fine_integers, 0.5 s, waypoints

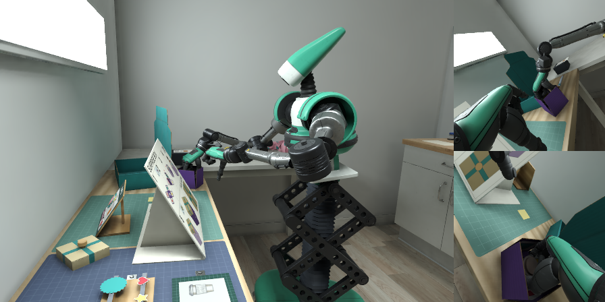R 547 -142 44, 6 -6 -100, 86 52 2, 20, tips 17 23 124, 14 70 125, 6 45 63, -10 43 56, -22 42 51. L 455 11 131, 38 -43 -82, -54 61 -58, 71, tips 15 12 123, 15 -105 124, 6 -44 74, -10 -40 66, -21 -39 59. Base. Camera 469 1225 454, -6 -98 -20, -100 6 2
54708,-14171,4403,15065,26665,-338,2000,1664,2260,12412,1440,7043,12512,632,4477,6284,-982,4294,5611,-2208,4155,5077,45468,1075,13098,-9994,26240,-8330,7131,1485,1209,12298,1517,-10476,12402,597,-4367,7410,-984,-4022,6616,-2103,-3932,5947,0,0,0

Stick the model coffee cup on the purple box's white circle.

54750,-14185,4868,15075,26662,-334,478,1634,3160,12212,1545,6225,12322,633,4484,6285,-1001,4231,5596,-2151,4171,5142,45465,1084,13085,-9996,26240,-8329,7135,1504,1185,12311,1505,-10535,12392,592,-4350,7441,-990,-4030,6644,-2070,-3945,5950,-11,-2,0
